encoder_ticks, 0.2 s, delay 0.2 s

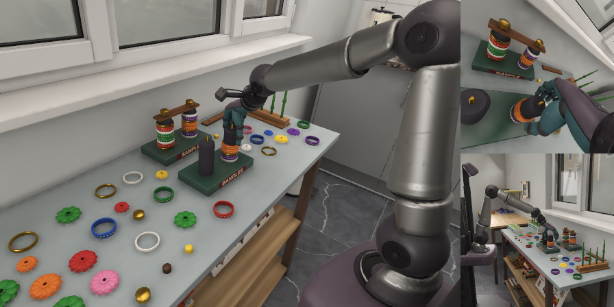R joints -2 17 4 100 -22 29 31, 588 42 110, 0 0 -100, 99 -15 0, 65, tips 15 7 124, 21 86 126, 4 86 126, -12 86 121, -28 89 109. Torso joints 467. Base. Camera -56 505 536, 69 -49 -53, -54 -84 8
2021,2243,2099,3185,1794,2373,2405,65,15,7,124,21,86,126,4,86,126,-12,86,121,-28,89,109,467,0,0,2048

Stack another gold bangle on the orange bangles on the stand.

2142,2278,2100,3198,1853,2310,2294,65,16,6,124,21,87,126,4,87,126,-12,86,121,-28,89,109,467,0,0,2048
